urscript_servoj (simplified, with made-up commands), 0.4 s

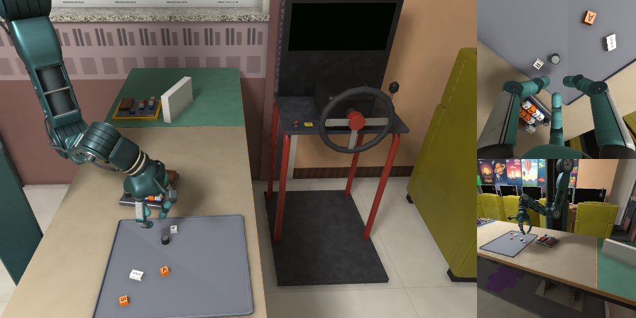R joints 87 6 116 38 -102 127, 162 -332 874, 1 1 -100, -94 33 0, 27, tips 0 -22 153, 19 11 153, -19 11 153. Torso joints 697. Base. Camera -61 -949 1495, 50 64 -58, 79 -62 1
servoj([1.5271, 0.1027, 2.0290, 0.6628, -1.7818, 2.2134])
rq_move(209)
set_thumb([0.000, -0.022, 0.153])
set_index([0.019, 0.011, 0.153])
set_middle([-0.019, 0.011, 0.153])
set_torso([0.697])
set_base([0.000, 0.000, 0.0000])

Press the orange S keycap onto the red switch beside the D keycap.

servoj([1.7222, 0.2996, 1.7396, 0.6093, -1.6510, 2.2257])
set_thumb([0.000, -0.022, 0.152])
set_index([0.019, 0.010, 0.153])
set_middle([-0.019, 0.010, 0.152])
set_base([0.000, 0.000, 0.0004])
